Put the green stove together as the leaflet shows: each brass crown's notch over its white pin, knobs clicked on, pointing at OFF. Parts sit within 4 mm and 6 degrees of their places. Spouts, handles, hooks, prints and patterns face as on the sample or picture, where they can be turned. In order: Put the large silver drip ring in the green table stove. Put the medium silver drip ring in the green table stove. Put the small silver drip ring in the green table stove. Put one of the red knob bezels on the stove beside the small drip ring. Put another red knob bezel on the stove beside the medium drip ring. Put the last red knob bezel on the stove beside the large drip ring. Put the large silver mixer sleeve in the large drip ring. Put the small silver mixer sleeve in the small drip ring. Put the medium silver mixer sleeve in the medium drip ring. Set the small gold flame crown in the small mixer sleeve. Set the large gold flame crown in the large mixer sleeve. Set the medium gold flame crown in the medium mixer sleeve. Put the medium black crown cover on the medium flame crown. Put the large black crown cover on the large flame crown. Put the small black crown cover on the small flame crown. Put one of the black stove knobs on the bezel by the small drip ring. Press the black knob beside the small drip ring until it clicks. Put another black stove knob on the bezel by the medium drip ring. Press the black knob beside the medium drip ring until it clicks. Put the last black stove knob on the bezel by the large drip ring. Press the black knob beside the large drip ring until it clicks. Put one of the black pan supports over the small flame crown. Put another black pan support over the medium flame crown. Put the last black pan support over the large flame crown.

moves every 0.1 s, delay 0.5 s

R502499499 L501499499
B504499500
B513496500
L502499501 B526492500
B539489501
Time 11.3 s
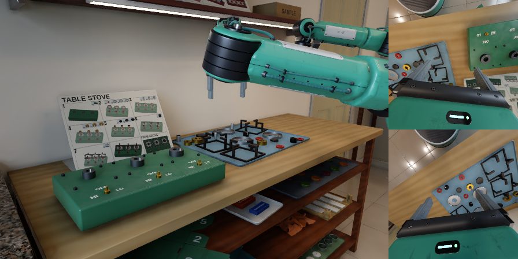C514 R611526546500600500406500465110e703484548 L530532489500600501406500465110e522498398

B548486501
B552485501
B551485500
B546487500
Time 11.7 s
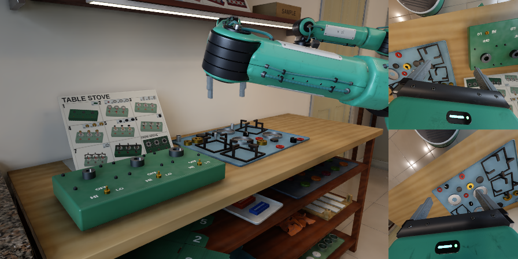C514 R611526548500600500406500465110e703484550 L530532492500600501406500465110e521498400

B539488500
B528492500
B514496500
hold
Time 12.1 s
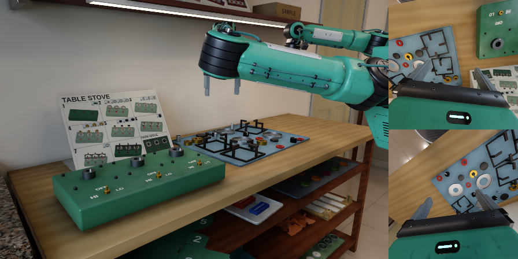C514 R609527570500600499406500465110e701485569 L528533514500600500406500465110e520498420

hold
hold
R501501503
hold
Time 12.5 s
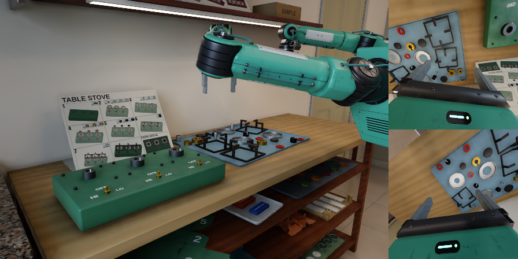C514 R608527585500600499406500465110e700484586 L527532529500600500406500465110e519498436

hold
hold
hold
hold
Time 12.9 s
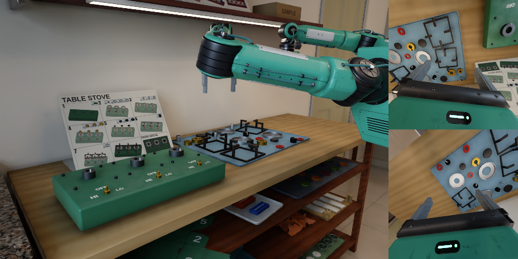C514 R608526583500600500407500464110e700484587 L527532527500600501407500465110e519498436

hold
hold
L502499501
L503499503500500501500
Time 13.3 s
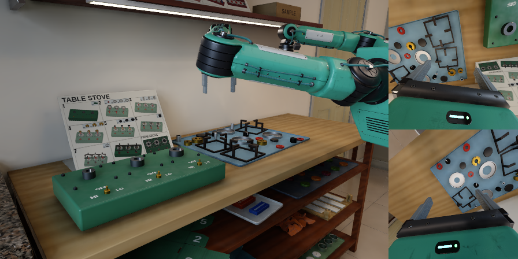C514 R608526585500600500406500465110e700484587 L527532528500600501406500465110e519498437

L504500507499500502500e499496510
L505501511499500503500e498498515
L507503515499500503500e498498520
L510504519499500503500e498498523
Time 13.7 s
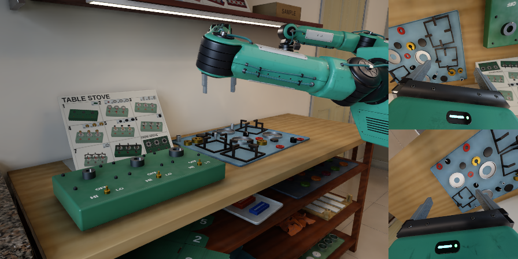C514 R608526585500600500406500465110e700484587 L527532528500600501406500465110e519498437

L513506522e498500527
L515509525500500502500e498502530
L518512527500501502500e498506532
L521514528e499508534
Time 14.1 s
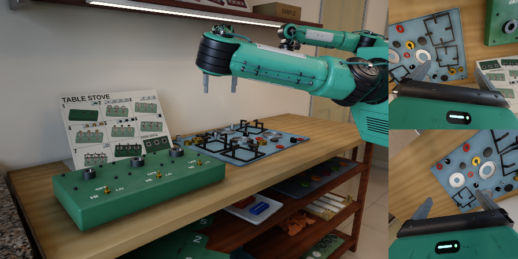C514 R608526585500600500406500465110e700484587 L528533532497600499407497465110e518497440

L523516528e500511535
L524517526501501499500e500515531
L525518524501501498500e501518531
L524518521501501498500e501521527
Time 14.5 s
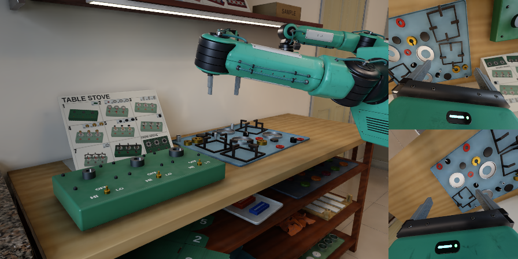C514 R608526585500600500406500465110e700484587 L533537542494600498407494465110e517497451

L523517518501501498500e502520525
L520515515501500497500e502517519
L517511511501500497500e502515515
L512508508e502511512
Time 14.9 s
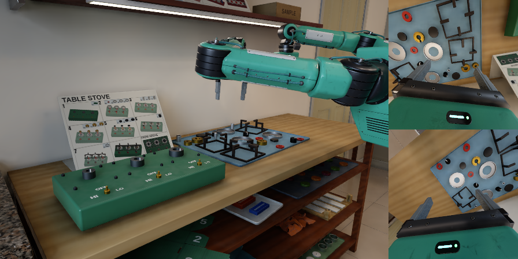C514 R608526585500600500406500465110e700484587 L543544553495600499406495466110e517501464

L508504504e501508507
L504501501
L502499500500500499500
hold
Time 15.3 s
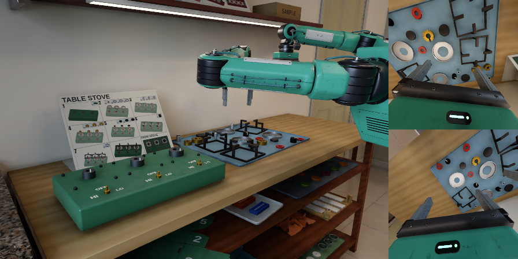C514 R608526585500600500406500465110e700484587 L551551560499600499406499467110e518509474

hold
hold
hold
L502498499
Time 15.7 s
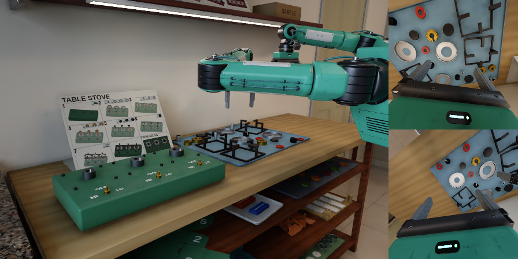C514 R608526585500600500406500465110e700484587 L554553562500600500406500467110e518512477

L503497498
hold
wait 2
R510499496 L505505502
R520498493 L509513505500500501460
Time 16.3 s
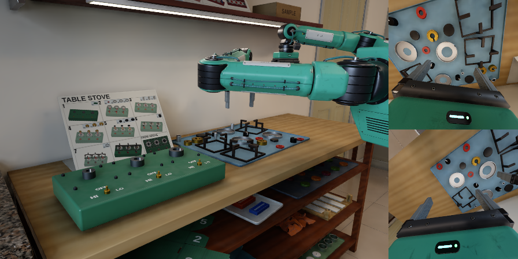C514 R608526585500600500406500465110e700484587 L554553562500600500406500467110e518512477

R535498489500502500500 L516524508500500501460
R547499486500504500500 L522532511500500500460
R555499484500505500500 L525540514500500500460
R557498483500506500500 L525543515500500501460e508515524
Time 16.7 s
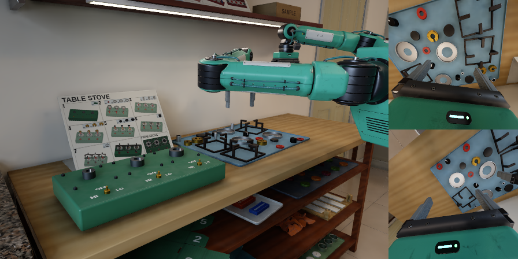C514 R608526584500600500406500465110e700484587 L554553562500600500406500467110e518512477

R557499482500506500500 L523542513e508514522
R558499481499506500500e552497501 L519539510
R559499482499506499500e552499499 L513531506
R558498482500506499500e551500497 L508520503
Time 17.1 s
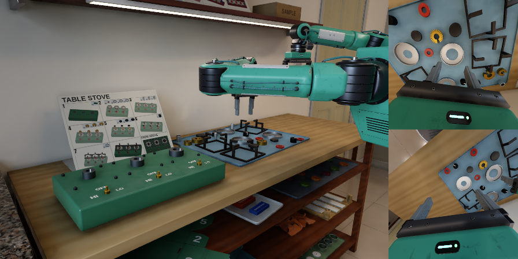C514 R623526580500600500405500468110e712484590 L561564566500600500406500467048e520516481

R558499482500506499500e553504495 L503510501
R558499482499507499500e553504491
R558499482499507500500e554506488
R558499482500506500500e555508485
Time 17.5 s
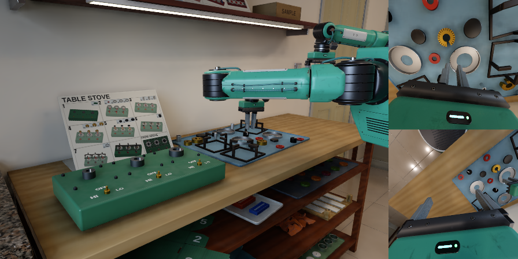C514 R646526573499600500403499476110e733483592 L569582571499600499406499467018e523522490

R557499482500505499500e553508482 L501499499
R552499484499504499500e549509480
R540499487499503499500
R527499491
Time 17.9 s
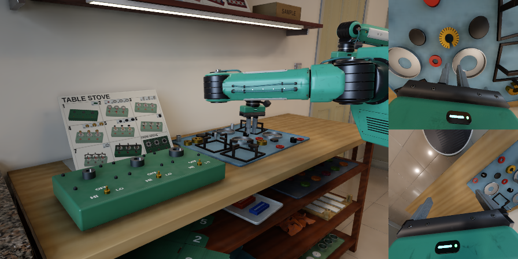C514 R669526565500600500401500485110e755483589 L570586572499600500406499467018e524524492

R513499496
R504499498
hold
hold
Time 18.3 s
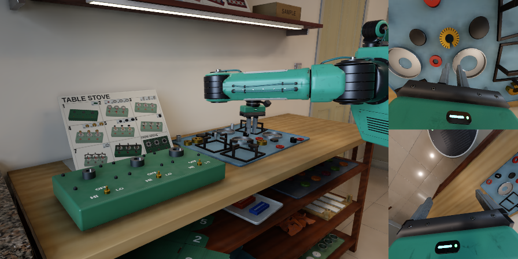C514 R691526558499600500400499492110e777486582 L571586572499600500406499467018e524524492

hold
hold
R501499499
R501498498
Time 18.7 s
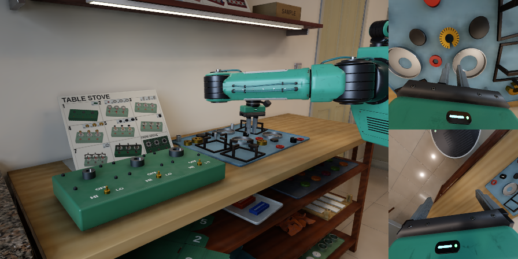C514 R696526557500600499400500492110e784488578 L570586572499600500406499467018e524524492

L500499499
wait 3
L501506499501500499500
L501512498
L501516498501500499500
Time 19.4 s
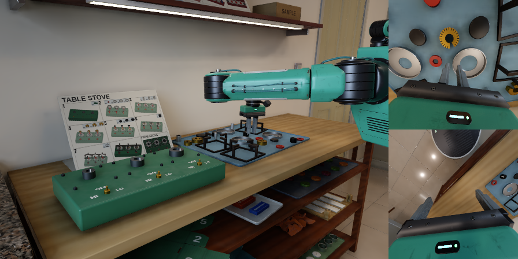C514 R696525557500600499400500492110e784488578 L570586572499600500406499467018e524524492

L500516499
L500512499
L501507499
hold
hold
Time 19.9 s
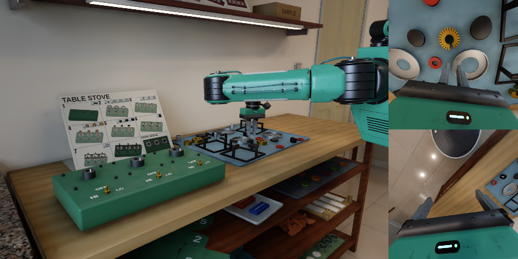C514 R696525557500600499400500492110e784488578 L571589572500600500406500467018e523525491

L500499499500500500482
hold
hold
hold
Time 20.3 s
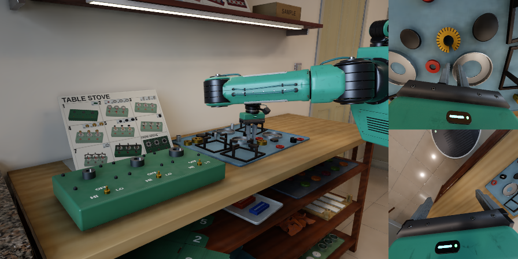C514 R696525557500600499400500492110e784488578 L571594572501600501406501467018e524528491

hold
hold
L500491500
L500480500
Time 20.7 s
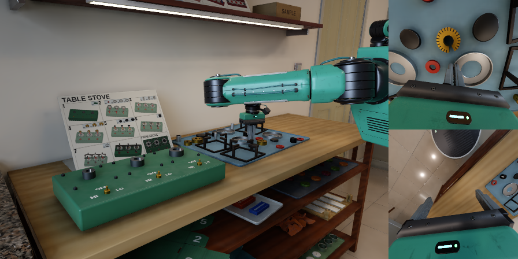C514 R696525557500600499400500492110e784488578 L571594572501600501406501467003e524528491

L500464499
L500454497
L494450491
L486455481
L477465469e488485466
L470476461e487488456
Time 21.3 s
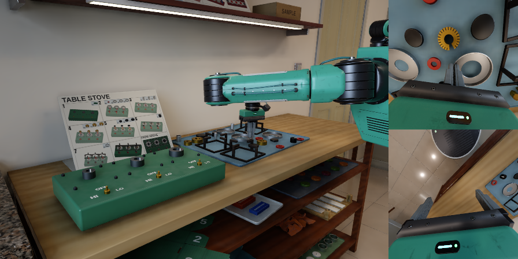C514 R696525557500600499400500492110e784488578 L570589572501600501406501467003e523527491

L466485456e487493449
L465490454
L464493453
L465495454
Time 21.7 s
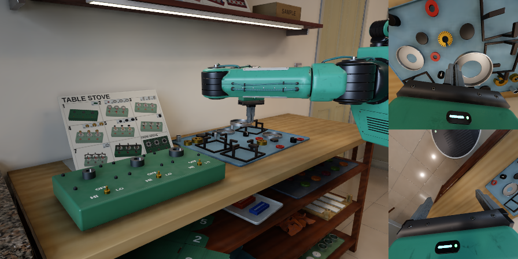C514 R696525557500600499400500492110e784488578 L566570567501600501406501467003e521520486

L465497453
L465498453
L465498454
L465497454
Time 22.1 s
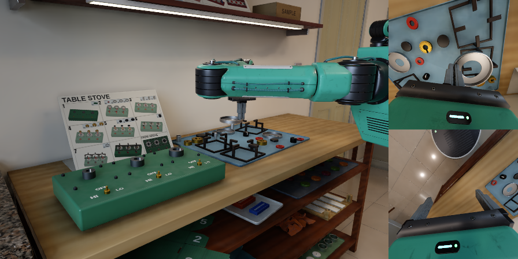C514 R696525557500600499400500492110e784488578 L552564549501600501406501467003e516517465

L465497454
L465497454
L466497454
L466498454
